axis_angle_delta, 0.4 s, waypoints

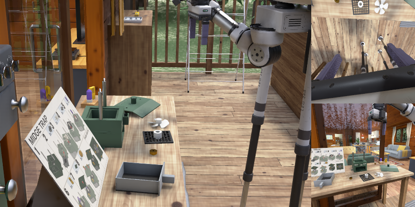R 549 59 1190, 0 0 -100, 0 -100 0, 110. Base. Camera 1126 1545 1504, -26 -91 -34, -96 27 1

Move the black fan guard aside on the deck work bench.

base: 0.7 -0.7 0.0
